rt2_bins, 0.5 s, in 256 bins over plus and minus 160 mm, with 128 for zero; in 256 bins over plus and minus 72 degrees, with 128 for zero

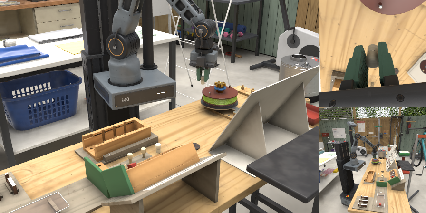R 360 220 162, 1 -1 -100, 73 68 0, 17. Base. Camera 1476 -488 630, -83 38 -41, 43 90 -2

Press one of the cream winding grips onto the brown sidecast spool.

0 120 153 108 128 128 128 254 128 128 128
